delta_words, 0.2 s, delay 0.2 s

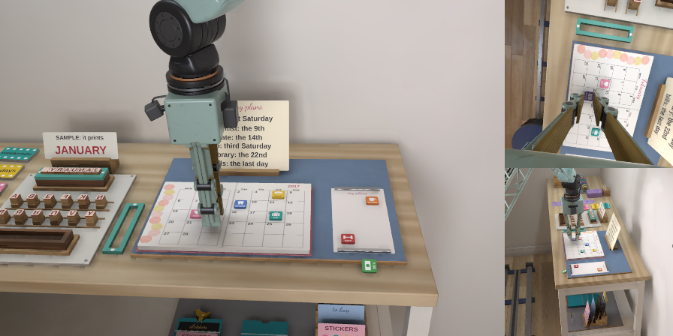R -101 560 790, 1 100 0, 9 0 100, 23. Base. Camera 622, -3 52 86, 100 5 0

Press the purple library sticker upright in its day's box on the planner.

R left 1 down 8 away 1 tipleft 1 close 6 B500500500
